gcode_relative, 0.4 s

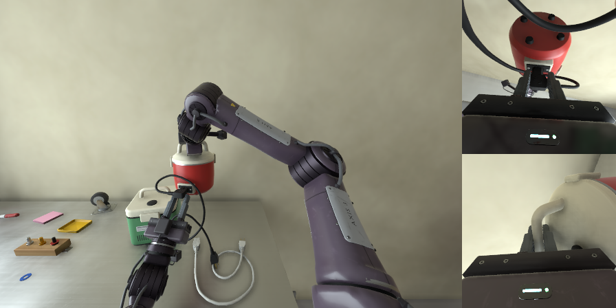R 637 -378 403, 81 -43 -39, -34 18 -92, 14. L 547 -271 254, 47 -67 58, 82 57 0, 31. Camera 123 -70 511, 68 -69 -24, -71 -70 0

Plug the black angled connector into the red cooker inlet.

T1 G91 G1 X-1.6 Y1.6 Z0.0 A1.6 B1.0 C-0.1 S0.1
T2 G91 G1 X4.1 Y-6.1 Z-0.7 A0.3 B-0.2 C0.2 S0.1
